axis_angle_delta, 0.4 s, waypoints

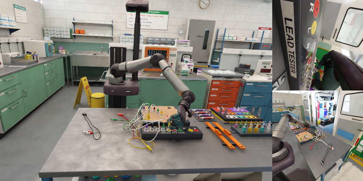R 617 294 66, 13 -87 -48, 98 18 -5, 0, tips 18 35 106, 19 56 108, 7 45 63, -10 43 56, -22 42 51. Base. Camera 1384 43 506, -95 8 -30, 7 100 5

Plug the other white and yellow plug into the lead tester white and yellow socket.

position: -0.2 0.0 -1.0; rotation: 0.92 0.39 0.01 1.1; gripper: 0.0; thumb: 0.3 1.8 -1.1; index: 0.4 -1.7 -1.2; middle: 0.0 0.0 0.0; ring: 0.0 0.0 0.0; little: 0.1 -0.1 0.1
base: 0.0 0.0 0.0
